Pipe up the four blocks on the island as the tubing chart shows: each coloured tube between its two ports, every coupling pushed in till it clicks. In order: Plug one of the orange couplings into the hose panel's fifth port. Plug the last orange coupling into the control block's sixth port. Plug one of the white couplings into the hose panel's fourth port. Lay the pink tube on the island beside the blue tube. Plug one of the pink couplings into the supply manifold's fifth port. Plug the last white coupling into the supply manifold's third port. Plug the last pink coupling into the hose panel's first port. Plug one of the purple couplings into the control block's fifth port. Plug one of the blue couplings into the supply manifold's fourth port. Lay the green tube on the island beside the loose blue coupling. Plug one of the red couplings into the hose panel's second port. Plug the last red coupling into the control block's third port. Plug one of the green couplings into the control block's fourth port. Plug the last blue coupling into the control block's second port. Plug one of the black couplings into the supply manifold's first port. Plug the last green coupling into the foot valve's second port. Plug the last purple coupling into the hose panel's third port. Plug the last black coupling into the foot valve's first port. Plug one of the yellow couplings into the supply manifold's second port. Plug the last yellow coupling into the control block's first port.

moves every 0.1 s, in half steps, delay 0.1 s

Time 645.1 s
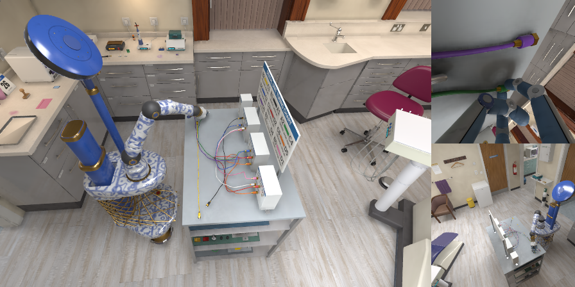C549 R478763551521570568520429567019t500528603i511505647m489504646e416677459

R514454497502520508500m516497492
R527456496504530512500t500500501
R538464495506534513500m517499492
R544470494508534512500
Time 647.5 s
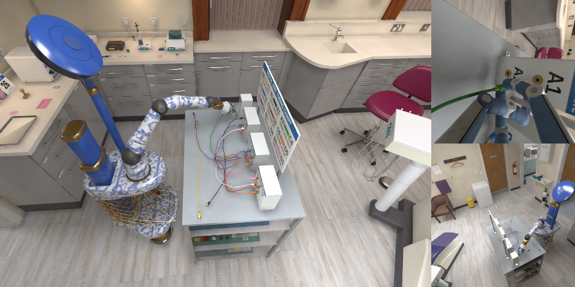C549 R534749544568562539573438472018t500528603i511502646m489501646e419695486

Ri489498494m512498494
Ri482496489m519496488
Rt500500498
Rm519497489
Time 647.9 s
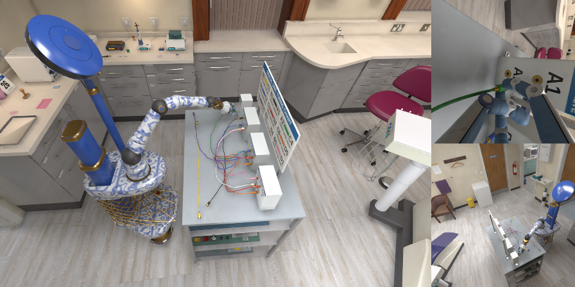C549 R534749544568562539573438472018t500528603i511500645m489500645e419695486

Ri482498490m518498490
hold
Rt500500501
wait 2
R502514513501502497500t500500501
R504528527502502495500
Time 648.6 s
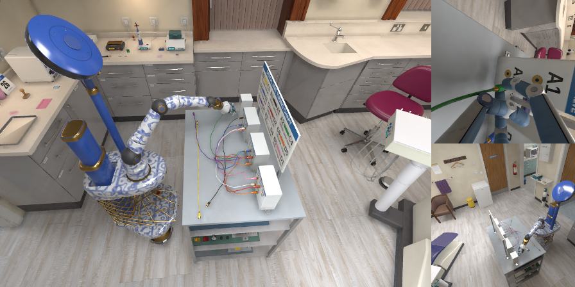C549 R534749544568562539573438472018t500528602i511500645m489500645e419695486

R508530530500502496500
R511520522t500500499
R512510512
R515504504
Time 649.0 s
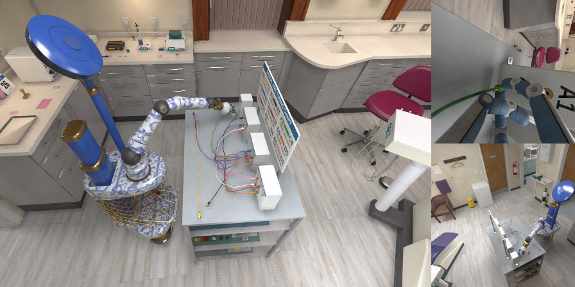C549 R535754549570561538571436470018t500528602i511500645m489500645e420701491

R523500502
R530498501
R521500498
hold
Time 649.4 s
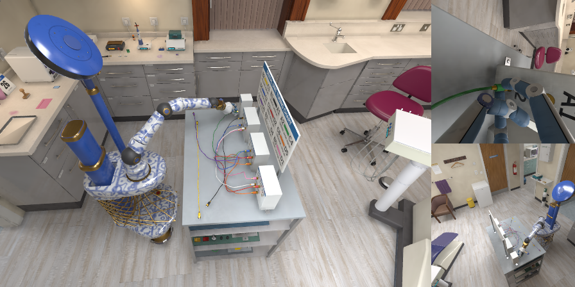C549 R540755550570561538571436470018t500528602i511498644m489498644e424706491

hold
hold
R506500499
R506498499
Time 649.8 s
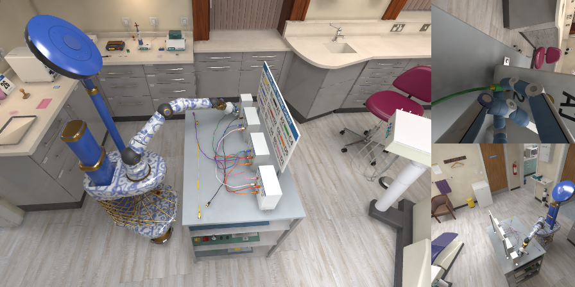C549 R540754550570561538571436470018t500528602i511497643m489496643e425706491

R508496498
hold
R508498498
R508498498
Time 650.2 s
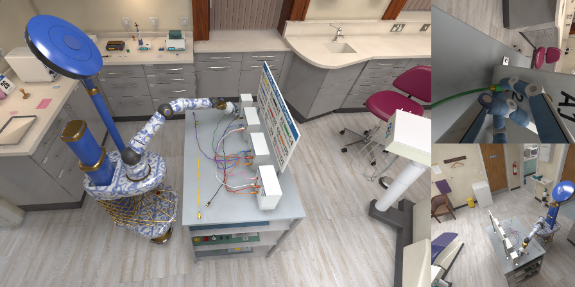C549 R541754550570561538571436470018t500528602i510496643m489495643e425706491

R510500497
hold
hold
hold
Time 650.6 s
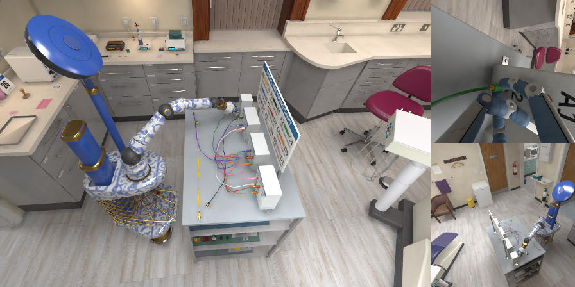C549 R541754550570561538571437470019t500528602i510495643m489495642e425707491

R503498496
R500498496
R507498496
R514498497
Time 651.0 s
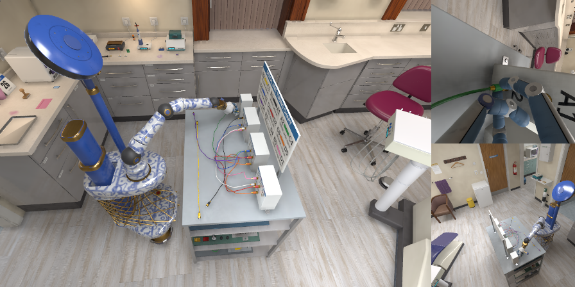C549 R541754550570561538571436470019t500528602i511496643m489495643e425706490

R516498497
R516498497
hold
hold
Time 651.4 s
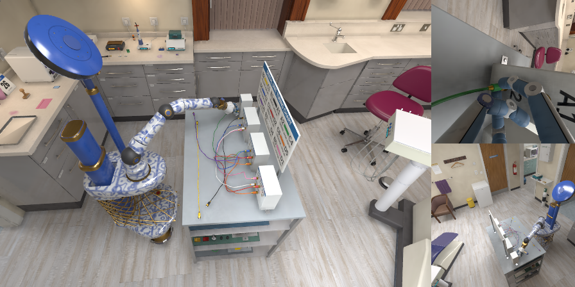C549 R542753550570561538572437471020t500528602i511493642m489493642e426707490

hold
hold
Rt500500501i485504493m516505494
Rt500500499i477505488m524505488
hold
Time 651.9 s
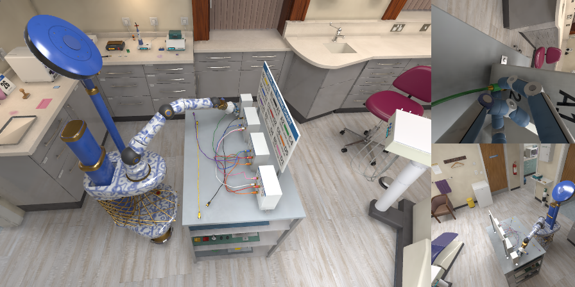C549 R542753550570561538572437471021t500528602i511493642m489492641e426707490

Rt500500499
hold
Rt500500501
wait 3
R514500497
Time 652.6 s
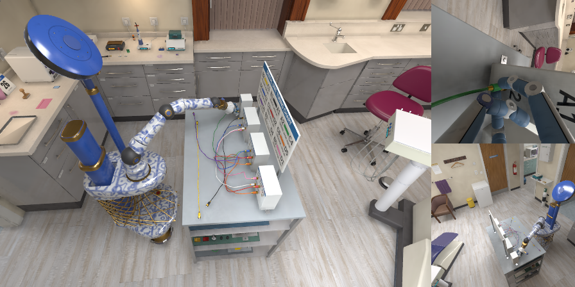C549 R542753550570561538572437471021t500528602i511493641m489492641e427707490

R519500497
R521500497
R521502497
hold
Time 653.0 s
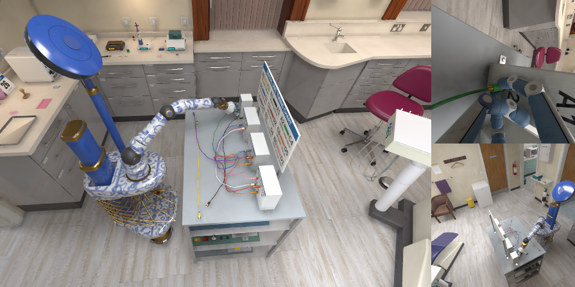C549 R544753550569561538572437471021t500528602i511492641m489491640e428709490

hold
R501502497
R490502498
R483502497
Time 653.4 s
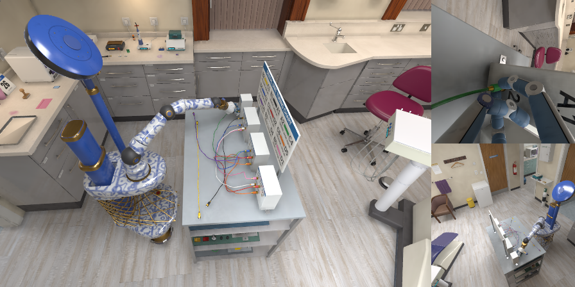C549 R543754550570561538571437470019t500528602i511495642m490494642e427708490

R479502497
R483498497
R489496496
hold
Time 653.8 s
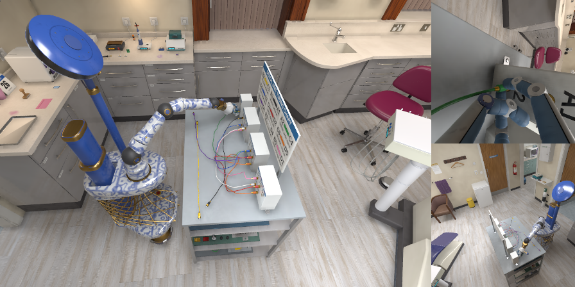C549 R541755550570560538571436470018t500528602i512501645m490501644e425705490

hold
Ri510506499m490505499
Ri510505499
Ri510505498m490504498
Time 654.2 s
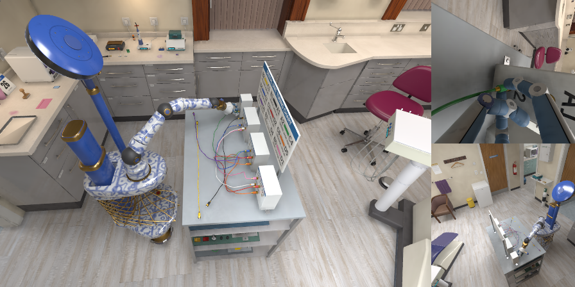C549 R540754550570561538571436470020t500528602i514503643m489503643e424705490

Rt500500501i506504501m493505501
Ri498502503m500503503
Ri495501503m503502503
Ri494500502m504500503
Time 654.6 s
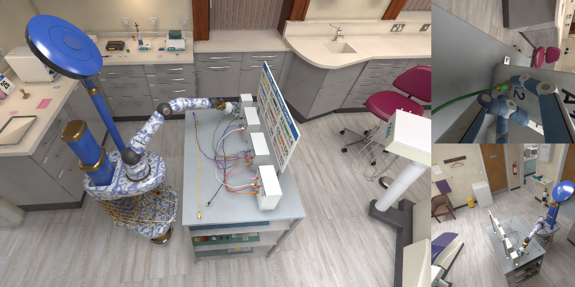C549 R539754550570560538571436470032t500529603i521508645m481509645e424704490

Rm504500501
hold
hold
R488484490500498500500e487480495
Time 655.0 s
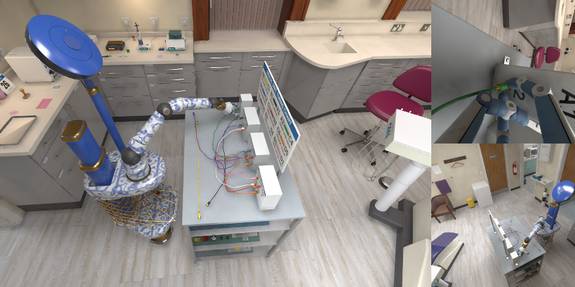C549 R540754550570560538571436470027t500529603i516508646m485509646e424704490

R473470482498492501500i499501500e477458485
R462468481496482500500e479444466
R455476486491472500500e490444452
R450482493490466498500
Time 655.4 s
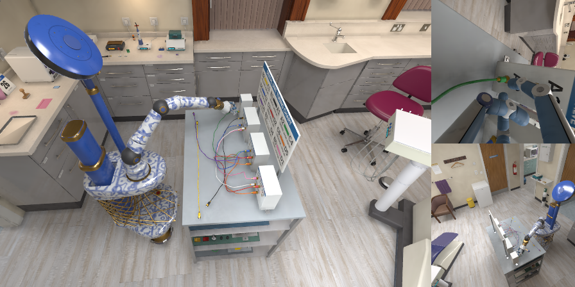C549 R532748547565561544574435481026t500528603i515509646m485509646e420694484

R448486499490464498500
R446488500488464499500
R446492500488464499500
R446492500490464498500
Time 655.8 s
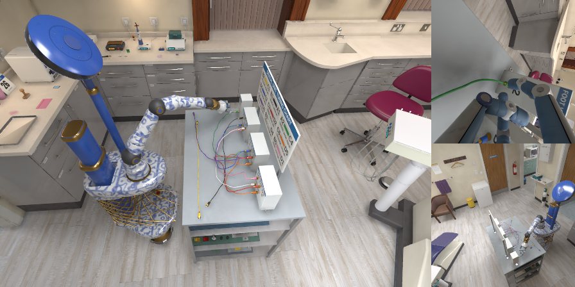C549 R522746547556563554574433503026t500529603i515509646m485509646e419687476

R447494501490462498500
R447496501492462497500
R447496501492464497500
R446496500491464495500
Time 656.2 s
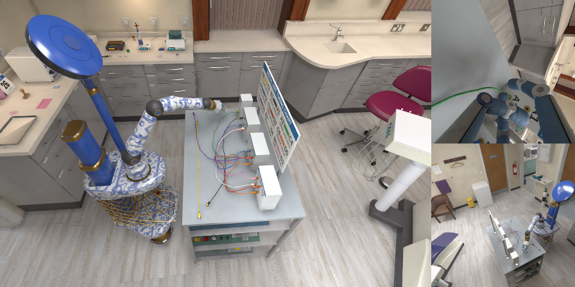C549 R508745547541566563567431529026t500529603i515509646m485509646e417681466

R447500501493464495500
R447500501493462495500
R447500501493464495500
R448500503494464492500
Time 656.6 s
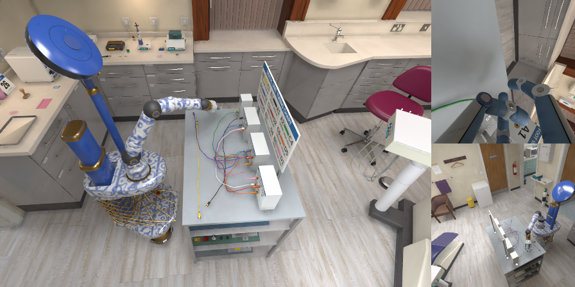C549 R496745548526568569552430549026t500528603i515509646m485509646e416678461

R448500503494464492500
R448502503494464492500
R450502502494464492500
R448506503496462493500
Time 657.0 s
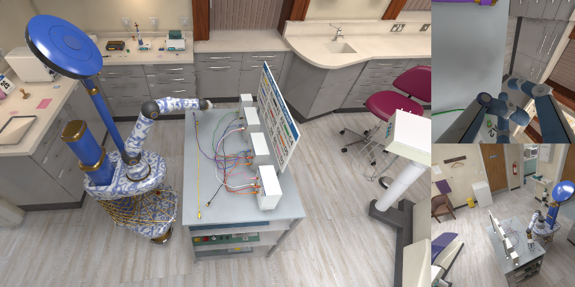C549 R486745548515569571535429561026t500529603i515509646m485509646e415677458

R448508503496464493500e497498499
R449508505498464492500
R449510505497464490500
R451514504497464490500
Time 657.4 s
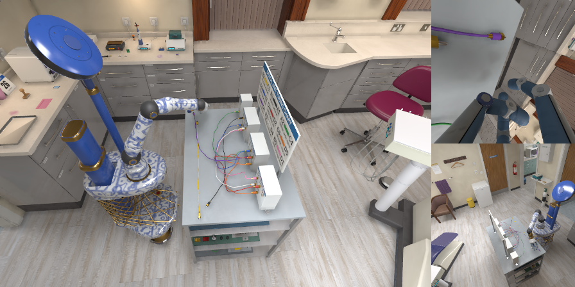C549 R475747549500570571513429569026t500528603i515509646m485509646e414676457

R451516504500464491500
R453520505500464491500
R457524503501468493500
R462534505500480496500
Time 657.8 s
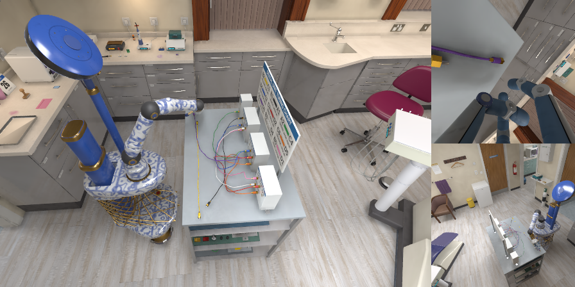C549 R464751550487571569489429570026t500529603i515509646m485509646e415676457

R477540503
R487528500
hold
hold
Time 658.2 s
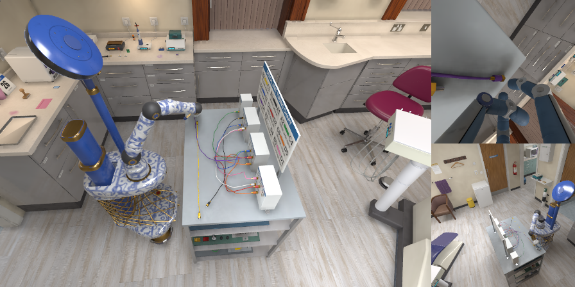C549 R459757550484571569484429569026t500528603i515509646m485509646e416677457

hold
R496516497
R493530495500502500500
R495536494
R498528496500502500500
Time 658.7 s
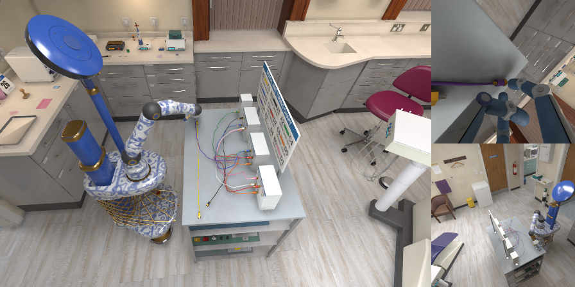C549 R459760550485571569484429569026t500528603i515509646m485509646e417677457

R500518500
Ri500499500
Ri501497501m499498501
Ri501495501m499496502
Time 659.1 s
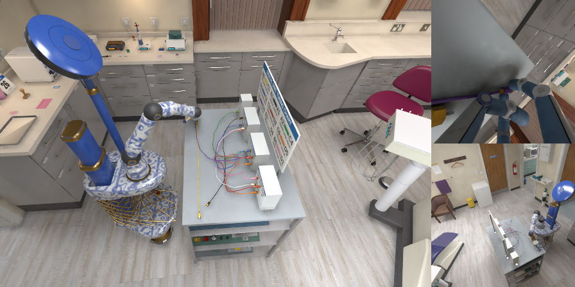C549 R459764549485571569485429569027t500529603i515511646m485510646e418678457

Ri493491500m507492501
Ri484486490m516487491
hold
Ri488488491m513488490
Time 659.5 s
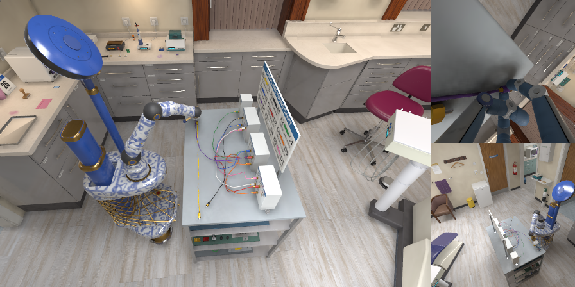C549 R458763549485570570485429569021t500528603i511507647m488507647e418678457

Ri490491493m511490492
Ri491491494
hold
hold
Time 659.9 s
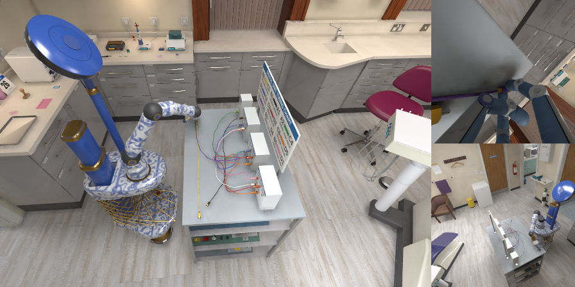C549 R458763550485570570485429569020t500528603i511506646m488506646e418678457

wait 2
R501504497t500500499
R501502497
R501502497
Ri490494494m511494494
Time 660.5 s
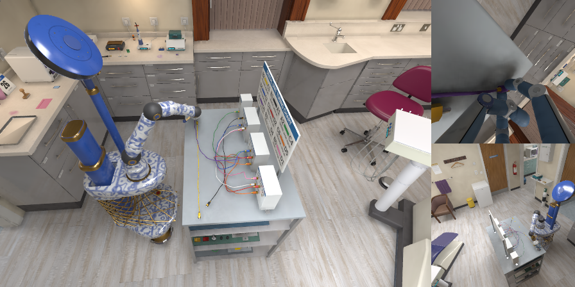C549 R458763549485570569485429569019t500529602i512504645m489504645e418678457

Rt500500501
hold
Ri491498498m509498498
Rt500500499i484496494m516496494
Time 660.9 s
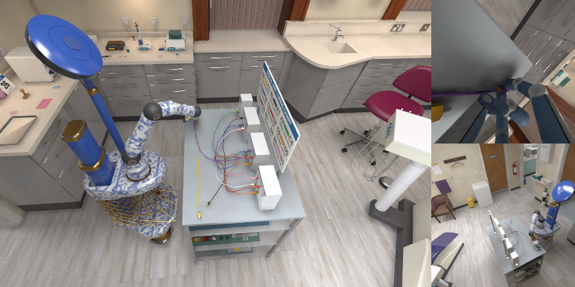C549 R458763549485570569485429569019t500528603i512504645m489503645e418678457

Ri484495493m516495493
hold
Ri484494492
hold
Rt500500501
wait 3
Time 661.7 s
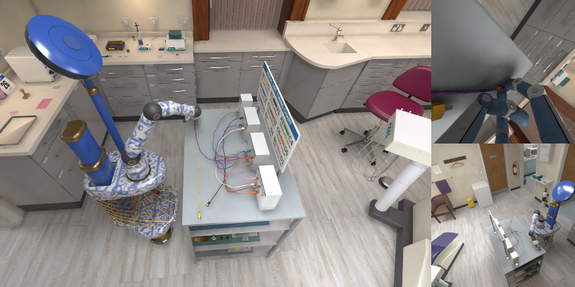C549 R459762549485571569485429569019t500529602i511504647m489504646e417678457

R502478499
R508454494t500500499
R524442477500508500500i484497493m516498493
R541444457500518500500i484499493
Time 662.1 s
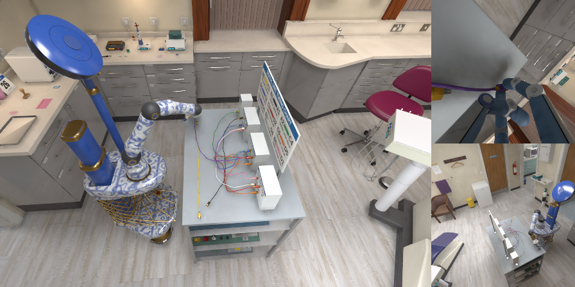C549 R460756548486571569486429569018t500529602i511501646m489501646e416676456

R553446445500528500500
R556452441500534500500
R555456440500538500500
R551460437500538500500
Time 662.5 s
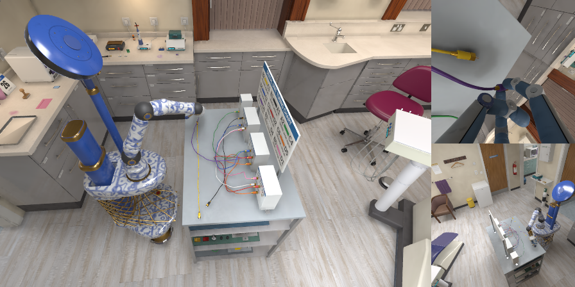C549 R472746537501571571501429571018t500529601i511502647m489501647e409672451

R548464430500538500500
R546468426500538500500
R542472422500540500500
R539474421498540501500
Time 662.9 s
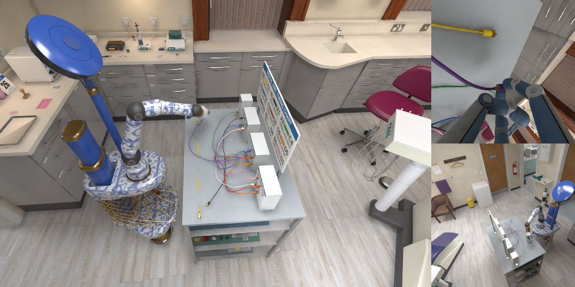C549 R484737519523570567523429566018t500528602i511502647m489501647e400667445

R535478418498538501500
R534482416499538498500
R534484414499540498500
R532484415498538501500
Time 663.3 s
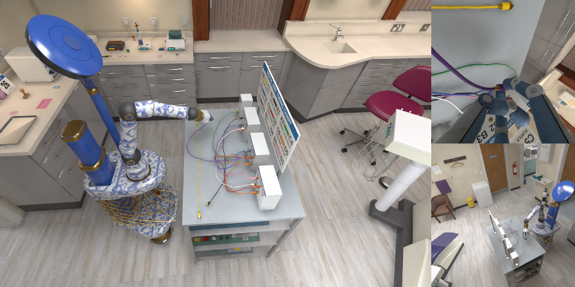C549 R491734504539570559539429559018t500529601i511502647m489501647e394666442

R532484415498538501500
R532484415500540500500
R530486416500540500500
R529486414500538500500
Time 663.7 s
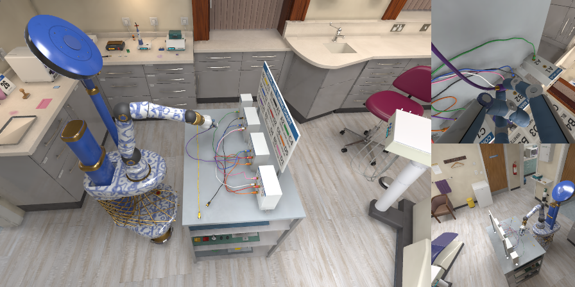C549 R499730483555571544556429543018t500529602i511502647m489501647e388664439

R526488413497538499500
R524490412497540499500
R522492413500540500500
R521494412500540500500
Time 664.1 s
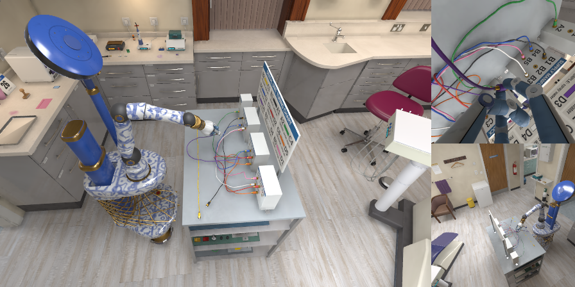C549 R504728466565571529565429528018t500529602i511502647m489501647e386664438

R517496412498538501500
R516496410498538501500
R513498404497530499500
R513500400497520499500
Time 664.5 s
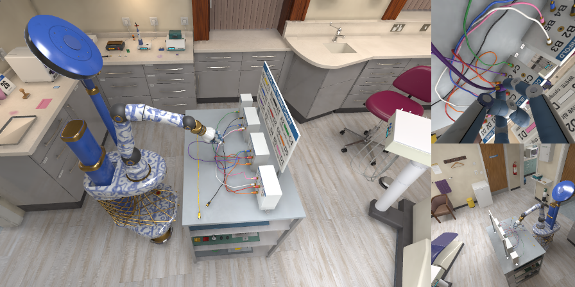C549 R509727444570571509570430508018t500529601i511502647m489501647e386664437

R512500394500512500500
R512500389
R513502386
R514500388
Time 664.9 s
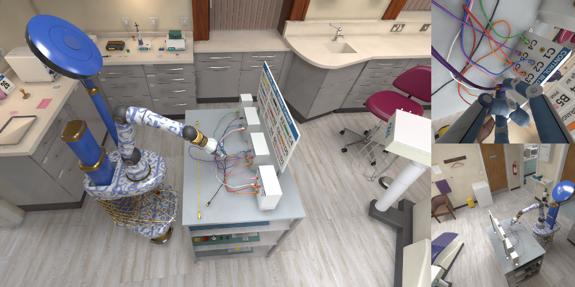C549 R512727421570571505571430504018t500528602i511502647m489501647e391665435

R517500389
R520500392
R527502396
R533502404
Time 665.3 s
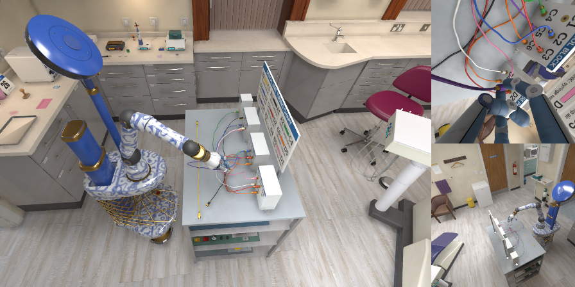C549 R516727400570571505571430504018t500529601i511502647m489501647e398667430

R542502408e566530467
R551502414
R559504426
R562504431
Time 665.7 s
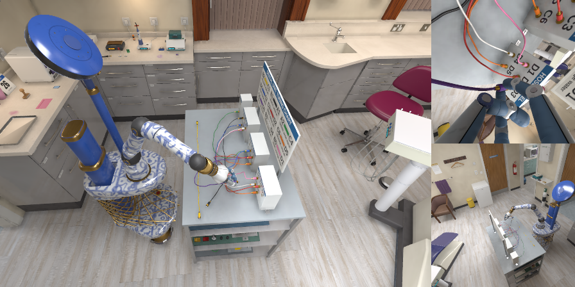C549 R526728382570571505571430505018t500529601i511502647m489501647e412673423

R565504437
R567506442
R563510460
R555512480498500496500
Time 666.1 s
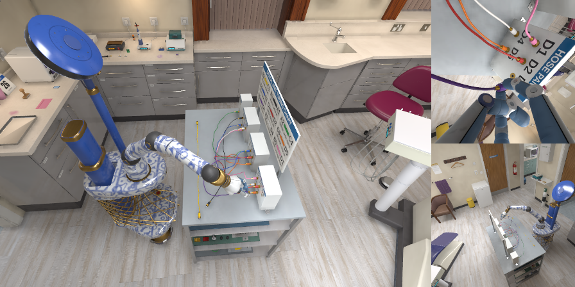C549 R540729369569572506572430504018t500529602i511502647m489501647e428686412

R533508495
hold
hold
hold
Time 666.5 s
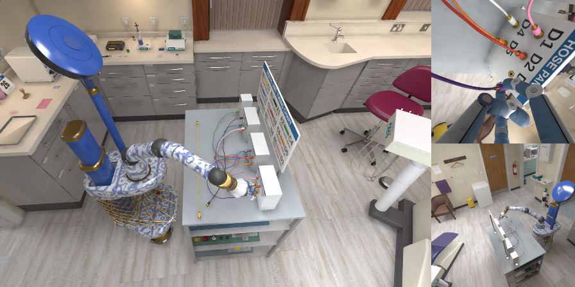C549 R545730367570571505571429505018t500529601i511502647m489501647e434694408

hold
R500498500
Rt500500501i494501499m506502499
Rt500499500i483496490m517497490
Rt500500499i482496489
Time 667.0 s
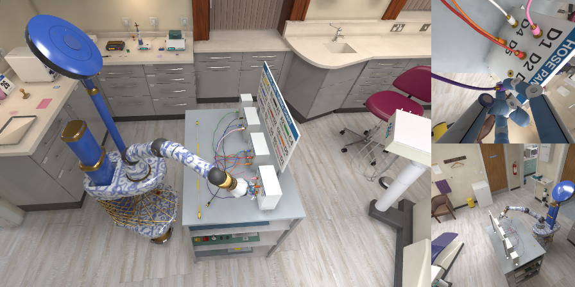C549 R546730367571571505570429505018t500528602i511502647m489502647e434694409

hold
Ri483498491
Rt500500501m517499491
hold
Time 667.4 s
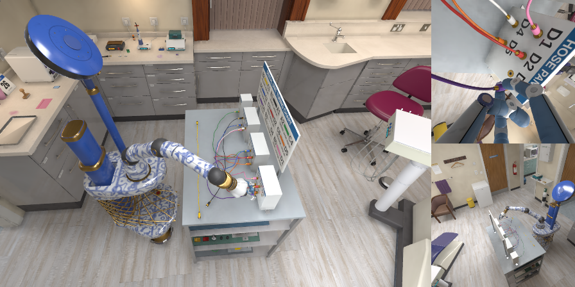C549 R545730367571571505570429505018t500528601i511501646m489500646e434694409

hold
hold
hold
R509518505499498503500
R519536511500494504500t500500499
